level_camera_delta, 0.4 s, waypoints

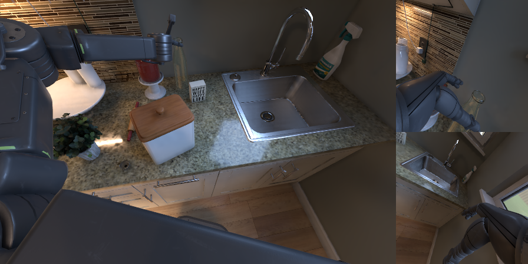R 664 273 -56, 0 100 0, 22 0 97, 81, tips 13 -11 103, 20 89 104, 5 90 105, -9 34 56, -18 33 50. L -107 293 635, 46 46 76, 85 -1 -52, 80, tips 13 7 104, 20 -86 105, 6 -86 106, -8 -33 55, -18 -33 50. Base. Head 13 55. Camera 574, 0 82 57, 100 0 0

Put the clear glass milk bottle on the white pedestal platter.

R500500500500500500500t500500500i500500500m500500500r500500500l500499500 L493527523514478494500t500500500i500500500m500500500r500500500l500500499 B500500500 E496500
